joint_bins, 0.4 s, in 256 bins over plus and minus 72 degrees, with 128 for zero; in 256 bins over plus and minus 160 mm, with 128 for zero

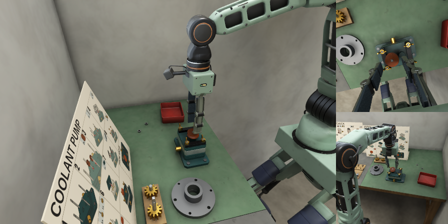R joints -3 14 -14 95 4 70 -11, 488 -67 144, 0 0 -100, -1 -100 0, 52. Torso joints 243. Base. Camera 687 426 522, -19 -82 -54, -97 23 -2

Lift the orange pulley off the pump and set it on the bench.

128 130 128 133 128 121 128 96 128 128 128 128
